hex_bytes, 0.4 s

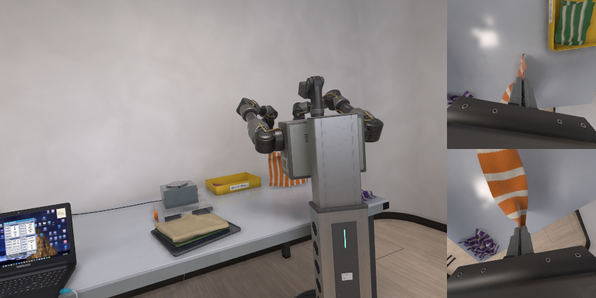R 522 271 1815, 0 100 0, 0 0 100, 2. L 301 272 1814, 0 100 0, 0 0 100, 3. Base. Camera 545, -1 12 99, 99 11 0

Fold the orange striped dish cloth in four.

800800800800800800FFF800800800800800800F2F800800800
